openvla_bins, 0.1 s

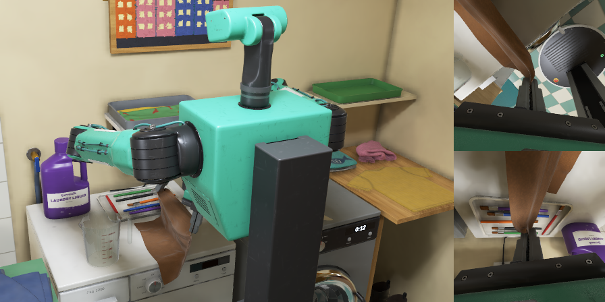R -237 128 1921, -46 59 66, -67 25 -69, 2. L -102 241 1688, -26 91 32, 90 35 -26, 2. Base. Camera 991, 5 -93 -38

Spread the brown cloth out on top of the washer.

130 130 130 127 128 126 12 130 129 130 129 128 129 3 128 128 128
